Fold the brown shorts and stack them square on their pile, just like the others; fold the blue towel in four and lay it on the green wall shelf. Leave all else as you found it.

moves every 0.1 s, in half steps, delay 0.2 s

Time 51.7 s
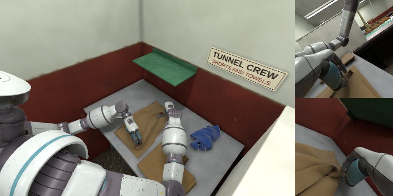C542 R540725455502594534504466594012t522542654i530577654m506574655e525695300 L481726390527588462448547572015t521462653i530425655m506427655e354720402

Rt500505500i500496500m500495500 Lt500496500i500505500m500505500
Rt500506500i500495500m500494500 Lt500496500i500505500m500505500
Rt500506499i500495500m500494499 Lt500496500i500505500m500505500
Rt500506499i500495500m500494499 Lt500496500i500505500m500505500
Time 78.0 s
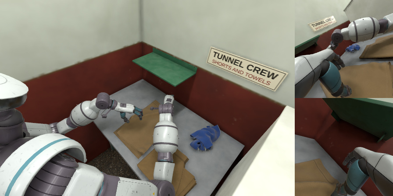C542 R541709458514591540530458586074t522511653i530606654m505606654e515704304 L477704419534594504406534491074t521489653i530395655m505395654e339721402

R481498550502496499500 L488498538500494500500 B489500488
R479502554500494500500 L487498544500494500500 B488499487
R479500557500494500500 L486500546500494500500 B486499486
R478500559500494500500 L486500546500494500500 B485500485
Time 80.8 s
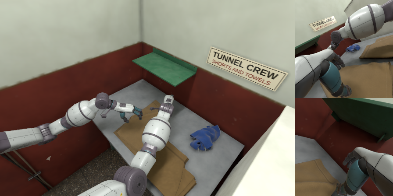C542 R540709458514591540529458586074t522511653i530606654m505606654e482679309 L476703419534594503407534491074t521489653i530395655m505395654e334709391

R494498516500498500500 L496500512 B496500495
R495502511 L497500510 B497500497
R497502507
hold
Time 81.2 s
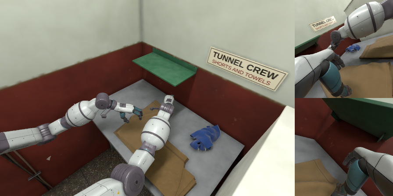C542 R540709458514591540530458586074t522511653i530606654m505606654e479675310 L476703419534594503407534491074t521489653i530395655m505395654e334709390

hold
hold
R491498484497504502500t500499500i500501500m500501500 L498502511498498501500t500501500i500499500m501498500
R482494464495508503500 L495502521498494504500
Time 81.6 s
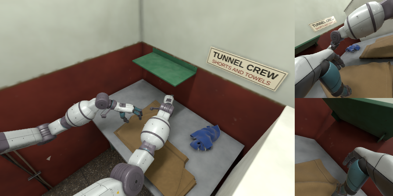C542 R540709458514591540530458586074t522511653i530606654m505606654e479675310 L476703419534594503407534491074t521489653i530395655m505395654e334708390

R476494448493510505500 L493502529496492508500t500501500m500498500
R473494444492512506500t500499500 L495504531496490508500t500501500
R471494442491514509500 L495506535496490508500
R467498440490514510500 L494510536494488509500
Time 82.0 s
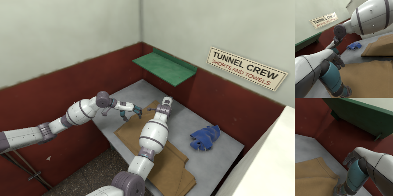C542 R536708450514592536536461585076t522510653i530606654m505607654e480682304 L475704424531595502406531486076t521490653i530394655m506393654e334707391

R465500436487514509500 L495508538494488509500
R462500436487516509500 L495512535494488509500
R464502438487516509500 L495512535495486511500
R463506440487516509500 L497514534494486512500
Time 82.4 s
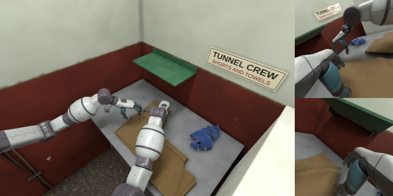C542 R529707437511595528547470583076t521510653i530606654m505607654e480691294 L474706431525597500406524477077t521491653i530394655m506393654e337705393

R463510443485518510500e496522473 L497514531494486512500
R464514445485518510500 L499518530492486510500
R464516449485518510500 L500518527494486509500
R466516455486516512500 L500518524495488511500
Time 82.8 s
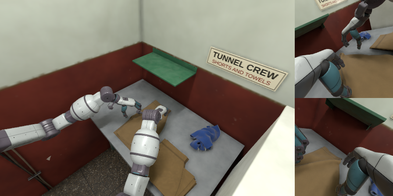C542 R522708425508598520557478579076t521510653i530606654m505607654e479698287 L473709437518598498407516468077t521491653i530394655m506393654e340703394

R467518460487516509500 L502520520495488511500
R470518465487514509500 L503518518494488509500
R472522471489514508500 L503520515496490508500
R477518474490512507500 L502516513496490508500
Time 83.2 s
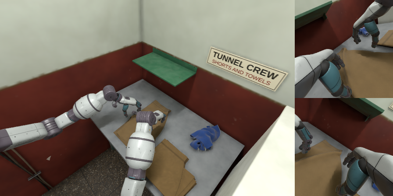C542 R514712414503599511569490572076t521510653i530606654m505607654e477702283 L473713443511599494410507458077t521491653i530394655m506393654e344701395

R478518479490510507500 L504516509497492507500
R483516483492510506500 L503512508497492507500
R490510490
L501502502
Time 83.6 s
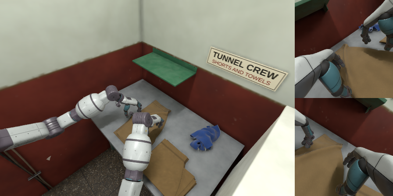C542 R509716409499600504575498566076t521510653i530606654m505607654e474705282 L473717445506599491412501452077t521491653i530394655m506393654e347700396

hold
hold
hold
Re482508510
Re459522522
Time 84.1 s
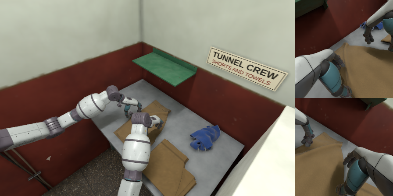C542 R509717408498600503576500565076t521510653i530606654m505607654e473706282 L473717445505599491413500451077t521491653i530394655m506393654e348699396

Re445528529
R498502501e441528531
Re440524533
Re440520533
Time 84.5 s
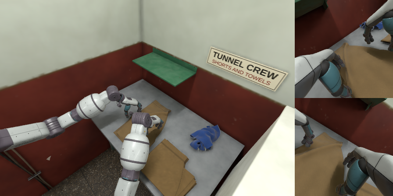C542 R509717408497600503576500565076t521510653i530606654m505607654e466709286 L473717445505599491413500451077t521491653i530394655m506393654e348699396

Re456512524
hold
L500500500
R502502499
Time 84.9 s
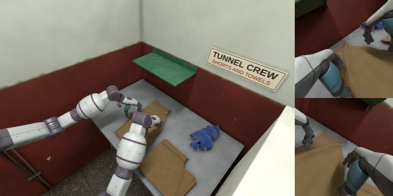C542 R509717408497600503576500565076t522510653i530606654m505607654e455713292 L473717445505599491413500451077t521491653i530394655m506393654e348699396

hold
hold
R500506503e508498497 L503506500
R499514506e514496492 L506514498
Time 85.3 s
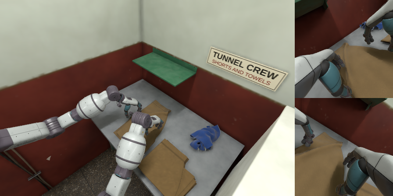C542 R509717408498600503576500565076t521510653i530606654m505607654e455713292 L473717445505599491413500451077t521491653i530394655m506393654e348699396

R499520508498498501500e518496490 L509520496501500502500
R499520508e518496490 L509522496503500500500
R497522510500498500500e518496490 L509524499503500500500
R499522508e516496489 L509524499503498500500
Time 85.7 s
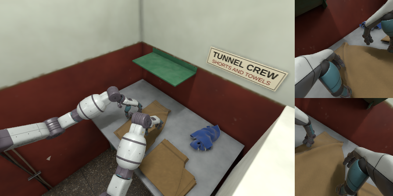C542 R509720409498600502576500565076t521510653i530606654m505607654e457713291 L474720445505600491413500451077t521491653i530394655m506393654e349700395

R499524508500498500500e515496490 L508524497
R500524507e515496490 L507524495503500500500
R499522506500498500500e516496489 L506524498504500502500
R498520504e518494487 L504520499
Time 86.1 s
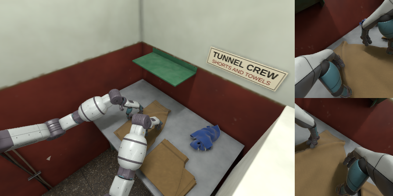C542 R508724411498600502575500566076t522510653i530606654m505607654e460712289 L476724444504600493413500450077t521491653i530394655m506393654e350701393

R498520504500498500500e516494489 L503520498501498502500
R500518503e516494489 L502516499
R500514500e519494489 L502514499
R500510500e518494490 L500512500503500500500
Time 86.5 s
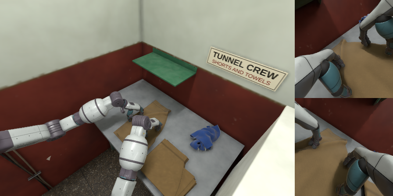C542 R508729412498600501574500567076t522510653i530606654m505607654e464711286 L477729444503600495414500450077t521491653i530394655m506393654e350702392

R500506500500498500500
R501504502 Li500499500
R501504502500500500500
Ri500500501
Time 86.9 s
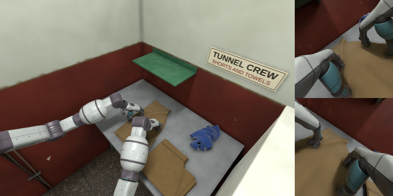C542 R508731412499600501574500567077t522510653i530607654m505607654e467709284 L477730444503600496414501449077t521491653i530394655m506393654e350703392

Rt500500501m501500501 Lm501500501
hold
Rt500503501i500499500m500498501 Lt500499500i500501500m500502501
R501506502500500500500t500504500i500497500m500495500e508496494 Lt500496500i500505500m500505501
R500508500502500499500t500503500e513496491 L500508500500500500500m500505500
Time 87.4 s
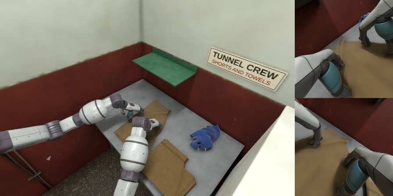C542 R508731412499600502574500567077t522509653i530607655m506607654e467710284 L477730444503600496414501449077t521491653i530394655m506393654e350703392

R500508500i500496500m500495500e510498490 Lt500496500i500505500m500505500
Rt500503500i500496500m500495500 Lt500496500i500505500m500505500
Rm500495500 Lt500496500i500505500m500505500
Ri500496500m500495500 Lt500495500i500505500m500505500
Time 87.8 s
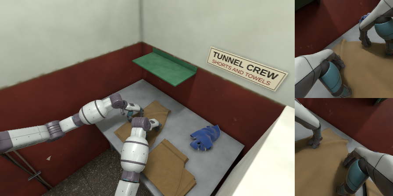C542 R508731412500600502574499567072t522511654i530604655m506603655e469709283 L477730444504600497414502449071t521489653i530398655m506397654e350703391

Rt500504500i500495500m500495500 Li500505500m500505500
Rm500494500 Lt500495500i500505500m500505500
Ri500495500m500494500 Lt500495500i500505500m500505500
Rt500504500i500494500m500494500 Lt500495500i500505500m500505500
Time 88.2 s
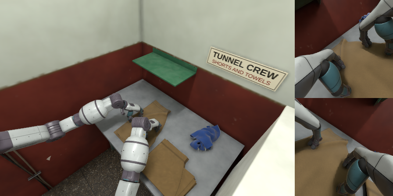C542 R508731412500600502574499567067t521512654i530599655m506599655e469709283 L477730444504600497414502449065t521487653i530403655m506401654e350703392

Rt500505500i500494500m500494500 Lt500495500i500506500m500505500
Ri500493500m500494500 Lt500495500i500506500m500505500
Rt500505500i500493500m500494500 Lt500494500i500506500
Rt500505500i500493500m500494500 Li500506500m500504500
